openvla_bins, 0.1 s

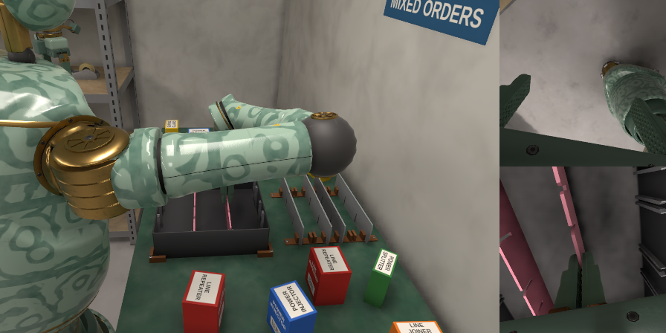R -55 74 857, -5 87 49, 99 -2 13, 2. L -570 -264 1064, -5 87 50, 75 36 -56, 110. Base. Camera 558, 5 -87 -49

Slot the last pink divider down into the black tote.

128 131 130 128 128 128 0 128 128 128 128 128 128 255 128 128 128
